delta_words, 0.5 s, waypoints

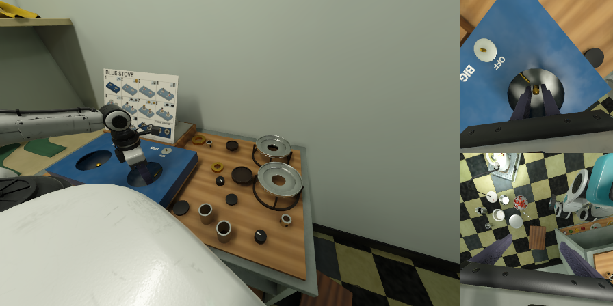R 388 308 -215, 0 100 0, -76 0 64, 128. L -311 461 375, 0 100 0, 59 0 -81, 27. Base. Head 40 41. Camera 519, 0 66 75, 100 0 0

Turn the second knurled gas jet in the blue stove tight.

R right 0 L right 0 cw 6 close 27 B500500499 E498500
